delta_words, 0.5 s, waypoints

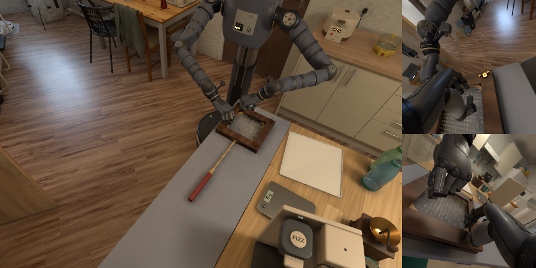R 207 914 872, 24 94 -24, 66 -34 -67, 14, tips 15 33 123, 24 62 125, 6 62 126, -10 40 66, -21 39 60. L 312 899 951, 1 100 1, 98 -1 -18, 8, tips 18 -31 106, 18 -63 108, 7 -44 74, -10 -40 66, -21 -39 60. Base. Camera 967, 5 76 64, 100 -7 0

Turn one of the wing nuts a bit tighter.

R left 2 down 14 away 3 tipaway 1 open 23t500478503i500500500m500500500l500500500 L right 17 up 1 near 48 ccw 36 open 1t500500500i500501499m500500500r500500500l500500500 B500500500
